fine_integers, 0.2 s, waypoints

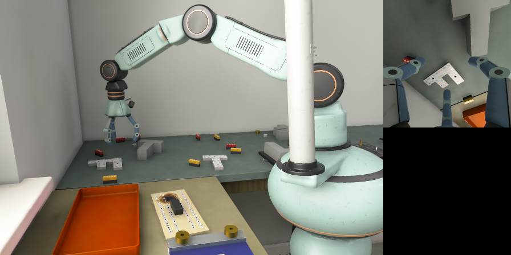R 560 293 84, 0 -1 -100, -99 10 0, 96, tips 0 -56 147, 48 28 147, -49 28 147. Base. Camera -327 775 381, 70 -67 -25, -70 -72 0
56009,29279,8418,20991,-23298,119,9568,0,-5604,14657,4814,2754,14688,-4859,2786,14687,0,0,0

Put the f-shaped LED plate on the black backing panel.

54628,33522,6358,22146,-22276,-15,9601,0,-5628,14657,4844,2775,14688,-4886,2807,14686,-62,46,0
